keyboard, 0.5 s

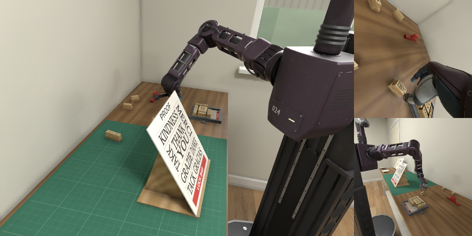R 29 503 1006, 34 94 4, -14 0 99, 20, tips 12 17 104, 13 62 105, 5 37 63, -8 34 55, -18 33 50. Base. Camera 1363, 3 48 88, 100 -7 0

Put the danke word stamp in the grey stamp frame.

> f28 s1 x7 thumb 0 4 -1 index 0 -5 0 middle 0 0 -1 little 0 0 -1
